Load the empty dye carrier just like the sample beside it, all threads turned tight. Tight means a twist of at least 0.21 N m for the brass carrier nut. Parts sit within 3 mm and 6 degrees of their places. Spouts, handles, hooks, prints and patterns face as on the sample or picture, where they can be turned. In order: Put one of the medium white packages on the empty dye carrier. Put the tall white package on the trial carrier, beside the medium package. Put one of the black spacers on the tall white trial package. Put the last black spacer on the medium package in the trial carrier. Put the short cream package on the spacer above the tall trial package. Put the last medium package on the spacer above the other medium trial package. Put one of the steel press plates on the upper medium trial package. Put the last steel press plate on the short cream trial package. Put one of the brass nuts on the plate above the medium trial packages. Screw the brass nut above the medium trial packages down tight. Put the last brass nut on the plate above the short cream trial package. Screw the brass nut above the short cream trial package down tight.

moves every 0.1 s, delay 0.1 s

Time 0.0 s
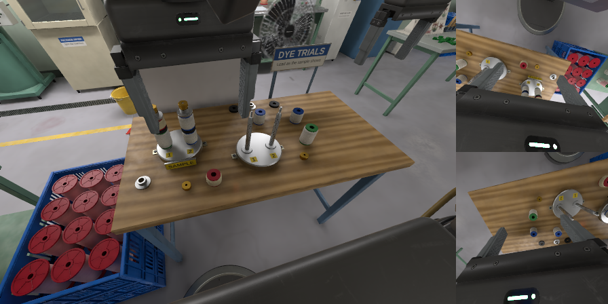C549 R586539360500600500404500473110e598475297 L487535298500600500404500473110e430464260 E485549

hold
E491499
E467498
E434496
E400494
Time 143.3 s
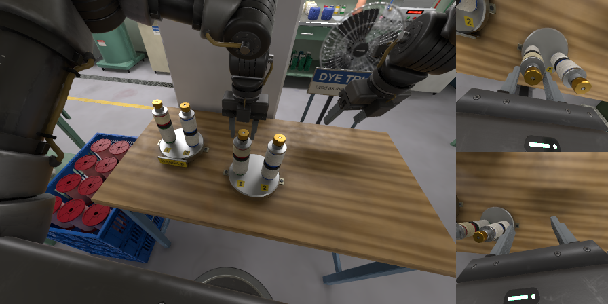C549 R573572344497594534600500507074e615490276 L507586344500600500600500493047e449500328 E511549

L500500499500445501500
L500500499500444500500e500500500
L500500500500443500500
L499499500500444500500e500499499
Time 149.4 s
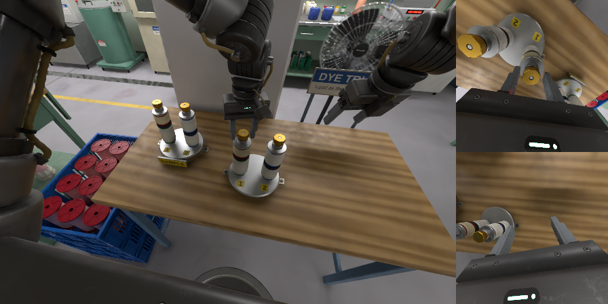C549 R573572344497594534600500507074e614490276 L507586344500600500405500469047e454488318 E511549

L500500500500444500500
L500500500500444501500
L500500500500445501500
L500500500501444500500e496507507
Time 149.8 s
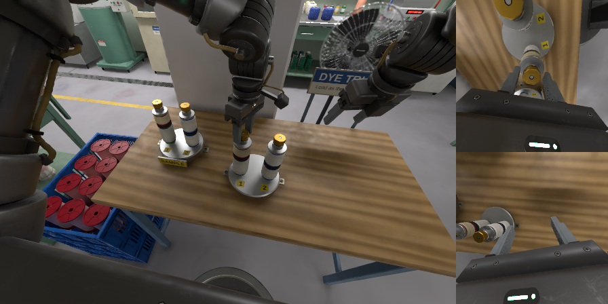C549 R573572344497594534600500507074e615490276 L507586344499600500446499416047e452491321 E511549

L500500500501444500500
L500500499500444500500
L500500499500445500500
L500500500500444500500
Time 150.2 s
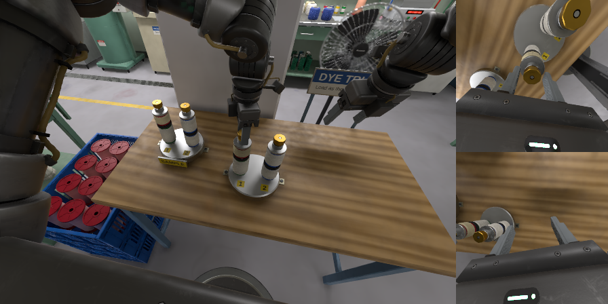C549 R573572345497594534600500507074e615490276 L507587344500600500522500402047e451495325 E511549

L500500500500444500500
L500500500500444500500e498508505
L499500500501444500500
L500499500501445500500
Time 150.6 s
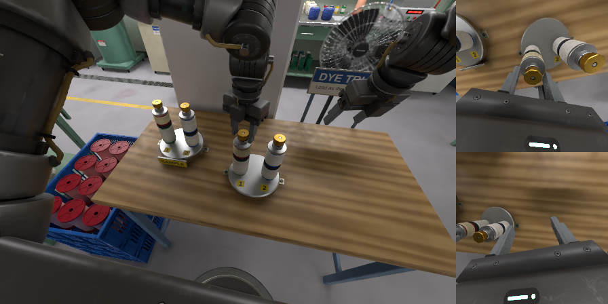C549 R573572344497594534600500507074e615489276 L507586344500600500584500446047e449499328 E511549

L500500499500445500500e501502501
L500500500500444500500
L500500500500444500500e502497498
L500500500500444500500
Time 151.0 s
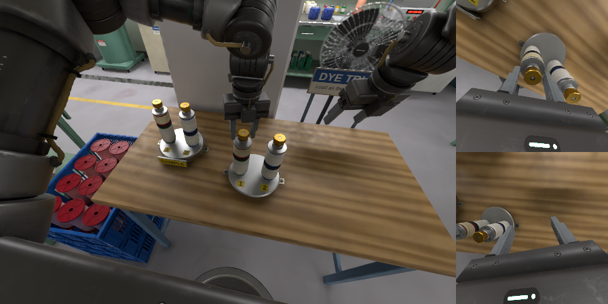C549 R573571344497594534600500507074e615489276 L507586344500600500598500521047e449501329 E511549

L500500500500444500500e501497498
L499500499500444500500e501499499
L499499500500444500500e500499500
L500500499500448500500e501499499
